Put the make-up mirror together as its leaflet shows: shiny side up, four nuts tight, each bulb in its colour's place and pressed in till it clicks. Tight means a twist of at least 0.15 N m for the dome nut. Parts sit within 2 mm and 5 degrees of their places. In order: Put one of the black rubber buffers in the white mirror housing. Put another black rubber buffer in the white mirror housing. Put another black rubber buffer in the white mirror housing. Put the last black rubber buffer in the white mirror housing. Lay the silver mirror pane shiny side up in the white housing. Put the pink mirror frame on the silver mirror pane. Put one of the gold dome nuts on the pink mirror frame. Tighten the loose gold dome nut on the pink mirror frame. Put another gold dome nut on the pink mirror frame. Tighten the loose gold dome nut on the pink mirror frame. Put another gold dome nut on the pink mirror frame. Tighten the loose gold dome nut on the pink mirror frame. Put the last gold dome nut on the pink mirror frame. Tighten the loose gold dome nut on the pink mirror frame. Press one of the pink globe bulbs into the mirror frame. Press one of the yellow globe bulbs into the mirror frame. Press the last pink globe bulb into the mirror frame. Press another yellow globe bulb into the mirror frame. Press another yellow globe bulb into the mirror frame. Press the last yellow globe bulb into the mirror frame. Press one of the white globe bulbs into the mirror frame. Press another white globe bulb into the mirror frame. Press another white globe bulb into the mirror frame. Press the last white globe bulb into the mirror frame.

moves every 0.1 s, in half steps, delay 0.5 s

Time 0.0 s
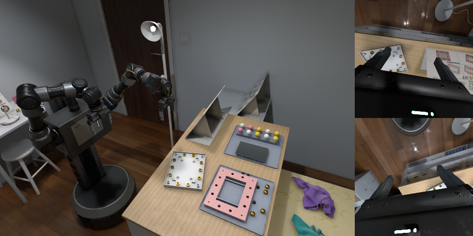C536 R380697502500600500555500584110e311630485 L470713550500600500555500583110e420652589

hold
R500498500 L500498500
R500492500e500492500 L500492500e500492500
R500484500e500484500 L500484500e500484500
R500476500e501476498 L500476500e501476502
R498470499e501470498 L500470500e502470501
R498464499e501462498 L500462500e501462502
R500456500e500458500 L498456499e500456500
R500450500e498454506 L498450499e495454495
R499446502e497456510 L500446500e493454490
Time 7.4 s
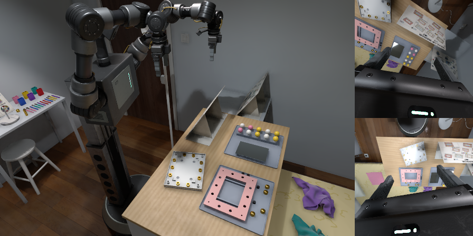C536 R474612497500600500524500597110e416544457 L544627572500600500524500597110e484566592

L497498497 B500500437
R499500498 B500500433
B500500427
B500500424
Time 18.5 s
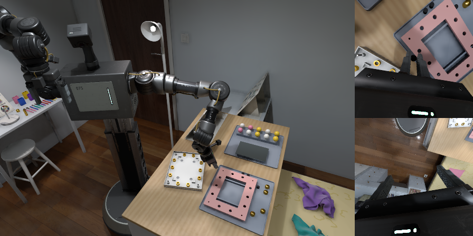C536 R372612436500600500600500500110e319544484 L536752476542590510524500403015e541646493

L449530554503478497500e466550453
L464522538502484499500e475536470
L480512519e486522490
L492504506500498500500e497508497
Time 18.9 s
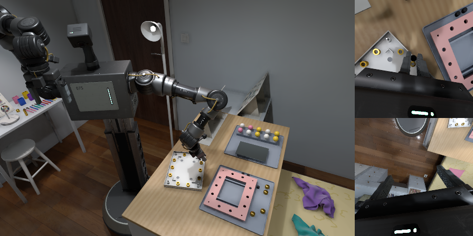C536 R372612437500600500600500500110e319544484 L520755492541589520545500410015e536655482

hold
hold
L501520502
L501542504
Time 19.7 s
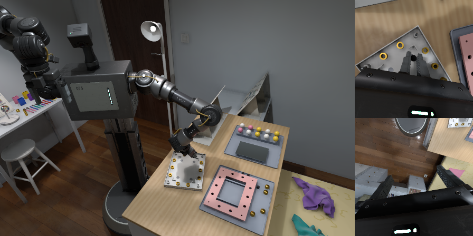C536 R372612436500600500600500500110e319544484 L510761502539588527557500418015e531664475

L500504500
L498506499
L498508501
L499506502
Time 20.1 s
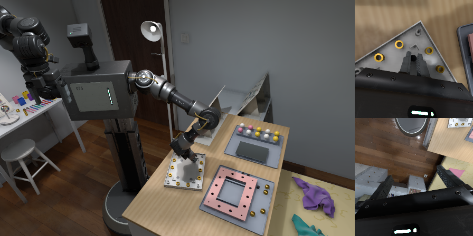C536 R372612436500600500600500500110e319544484 L510771503540588527557500418015e529669476

L500502500
hold
hold
L501502498500500500514
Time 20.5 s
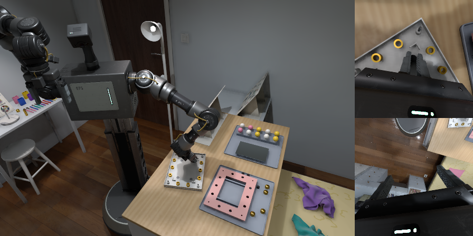C536 R372612436500600500600500500110e319544484 L510772503540588527557500418015e528670476

L501502498500500500509
hold
hold
L502488499
L502466501
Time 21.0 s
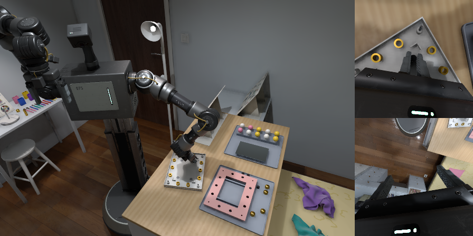C536 R372612437500600500600500500110e319544484 L510773503540588527557500418015e528670476

L509440496500502500504
L525422484499508502500
L548426470499516504500
L573446456499526504500
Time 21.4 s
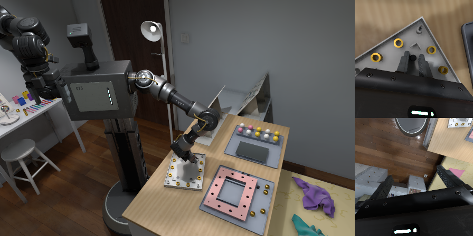C536 R372612436500600500600500500110e319545484 L510772503540588527557500418024e529670476

L590468447499532504500
L597482444499534504500
L597490443497536503500
L596494440497536503500
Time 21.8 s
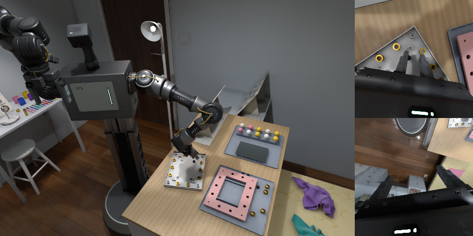C536 R372612436500600500600500500110e319544484 L515758499540589524552500414028e536658482

L596496440498536501500
L596498440498534501500
L597500438498536501500
L596500440498536499500
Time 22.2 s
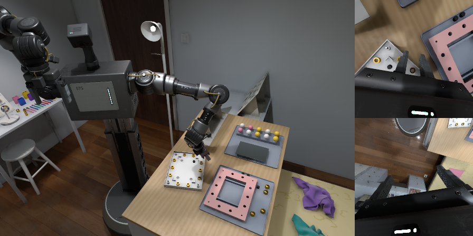C536 R372612436500600500600500500110e319544484 L535753488541590514530501405028e543645499

L596500442497536497500
L596500442497534497500
L594504440497534497500
L592508439497536495500
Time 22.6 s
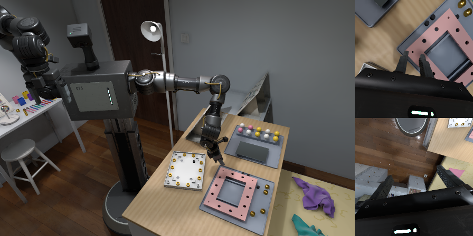C536 R372612436500600500600500500110e319544484 L555753475542591503505501400028e544641508

L592514441497534495500
L589520444499532496500e491524443
L576522451499528496500e488530440
L558518458498522493500e488534453
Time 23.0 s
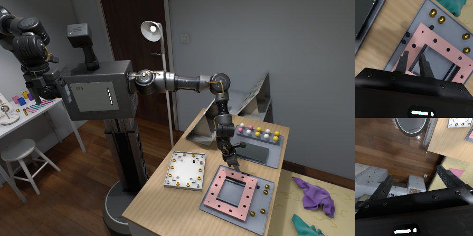C536 R372612437500600500600500500110e319544484 L575753463543590491481500402028e544641508

L531516478499514496500
L511508491
hold
hold
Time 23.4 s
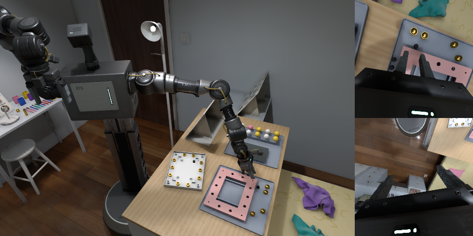C536 R372612436500600500600500500110e319544484 L593757452542589481459500409028e542646498

hold
L500518500
L500536500
L500552500
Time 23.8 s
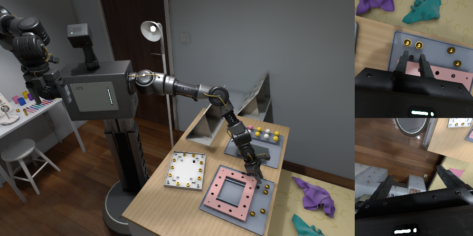C536 R372612436500600500600500500110e319545484 L598759449542588478453500412028e541649495

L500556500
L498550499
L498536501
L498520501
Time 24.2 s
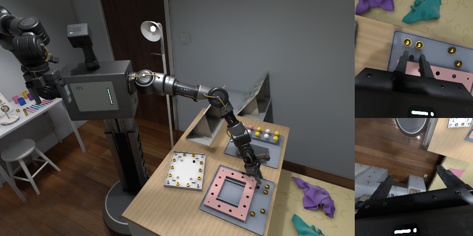C536 R372612436500600500600500500110e319545484 L598762449542588478453500412028e540652492

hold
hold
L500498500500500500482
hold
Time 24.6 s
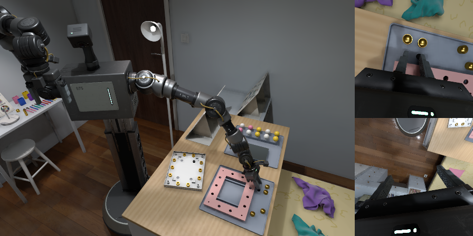C536 R372612436500600500600500500110e319545484 L598773449542588478453500412028e536662488

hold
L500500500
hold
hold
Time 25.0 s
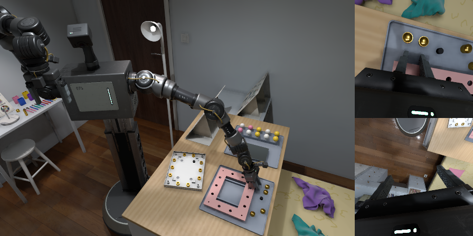C536 R372612436500600500600500500110e319545484 L597774449542588478453500412028e536663487

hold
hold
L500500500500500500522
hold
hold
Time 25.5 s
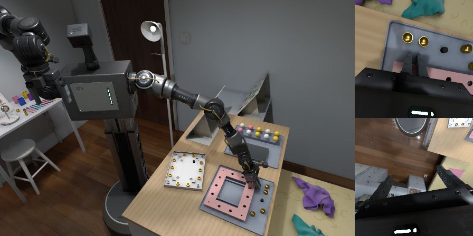C536 R372612436500600500600500500110e319545484 L598774449542588478453500412010e536663487

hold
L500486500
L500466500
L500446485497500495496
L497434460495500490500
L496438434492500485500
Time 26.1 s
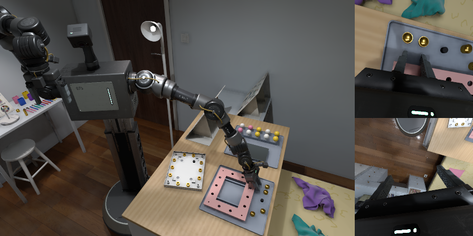C536 R372612436500600500600500500110e319545484 L598774449542588478453500412032e536663487

L494454417491500481500
L496476418491500481500
L496498434492500485500
L498508464495500490500
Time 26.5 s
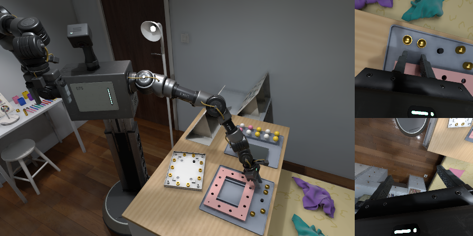C536 R372612436500600500600500500110e319545484 L598768448544587477453500412029e538657490

L498506485
hold
hold
hold
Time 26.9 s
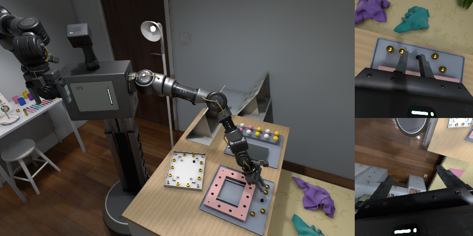C536 R372612436500600500600500500110e319545484 L597758431555579471453500412028e537655485

L500516500
L500534500
L499550502e477542473
L499554502
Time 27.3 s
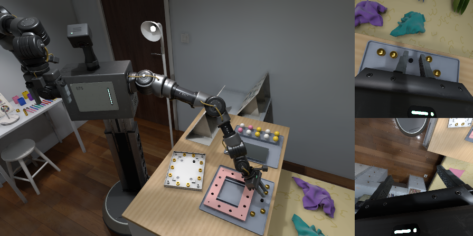C536 R372612437500600500600500500110e319545484 L597759428557577470453500412028e536656483

L500548500
L499538502
L499520502
hold
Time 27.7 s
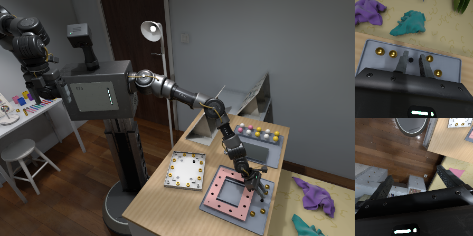C536 R372612436500600500600500500110e319545484 L597763428557577470453500412028e534662480

hold
L500498500500500500482
hold
hold
